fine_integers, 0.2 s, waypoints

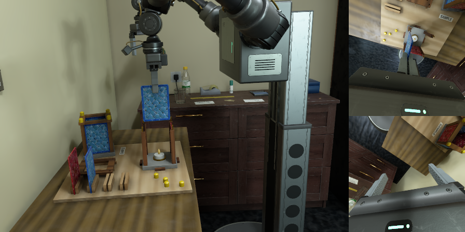R 467 -203 396, 0 0 -100, 71 71 0, 110. L 424 211 298, 0 0 -100, 3 -100 0, 2. Base. Camera 414 1244 488, -5 -96 -27, -100 6 -5
46668,-20281,39559,-12036,-29007,17,11000,42422,21134,29780,31412,452,-63,215,0,0,0

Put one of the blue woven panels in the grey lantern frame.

46646,-20330,39572,-12035,-29007,10,11000,42437,21130,28754,31448,161,-31,16,4,0,-3
